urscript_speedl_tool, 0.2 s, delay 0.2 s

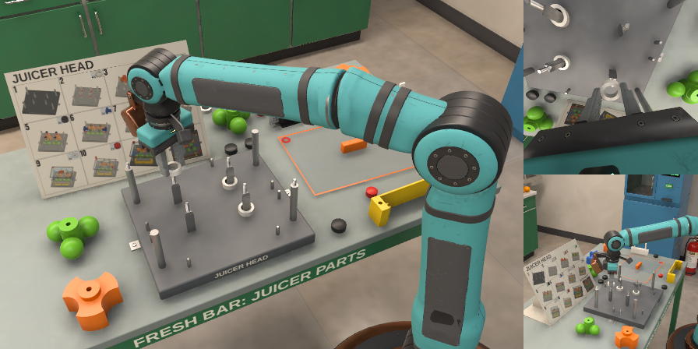R -202 744 829, 0 100 1, -65 1 -76, 34. Base. Camera 884, -1 68 73, 100 1 0

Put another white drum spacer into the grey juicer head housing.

speedl(in_tool([0.003, -0.001, -0.001, 0.00, 0.00, 0.00]), a=5)
rq_move(210)
set_base([0.000, 0.000, 0.00])
